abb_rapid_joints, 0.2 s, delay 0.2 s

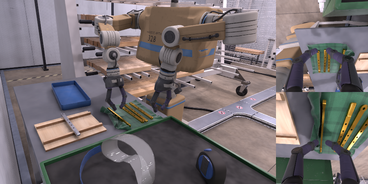R joints 86 -7 -101 64 -65 3 -13, 409 30 62, 2 24 -97, -100 9 0, 17, tips 0 -17 146, 0 17 147. L joints 94 37 -103 120 -72 -1 -16, 322 204 96, -2 -14 -99, 99 -14 0, 23, tips 0 20 146, 0 -20 147. Torso joints 577. Base. Camera 904 653 459, -66 -66 -37, -72 69 5
T_ROB_R: MoveAbsJ [85.6,-6.7,-101.4,64.3,-64.5,3.4,-12.9], vmax, fine, tool0;
T_ROB_R: g_MoveTo 17.4;
T_ROB_R: Set_thumb [0.0,-17.2,146.3];
T_ROB_R: Set_index [0.0,16.8,146.8];
T_ROB_L: MoveAbsJ [93.9,37.1,-102.9,119.7,-71.6,-1.2,-16.2], vmax, fine, tool0;
T_ROB_L: g_MoveTo 22.5;
T_ROB_L: Set_thumb [0.0,19.5,146.0];
T_ROB_L: Set_index [0.0,-19.6,146.7];
Set_torso [577.0];
Set_base [0.0,0.0,0.0];

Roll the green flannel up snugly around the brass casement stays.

T_ROB_R: MoveAbsJ [81.5,-9.3,-105.9,58.4,-59.5,3.4,-14.8], vmax, fine, tool0;
T_ROB_R: g_MoveTo 15.7;
T_ROB_R: Set_thumb [0.0,-16.4,146.3];
T_ROB_R: Set_index [0.0,15.9,146.9];
T_ROB_L: MoveAbsJ [93.4,37.1,-103.1,119.5,-71.4,-1.6,-16.4], vmax, fine, tool0;
T_ROB_L: Set_thumb [0.0,19.5,145.8];
T_ROB_L: Set_index [0.0,-19.4,146.6];
Set_torso [579.9];
Set_base [0.0,-0.1,0.0];
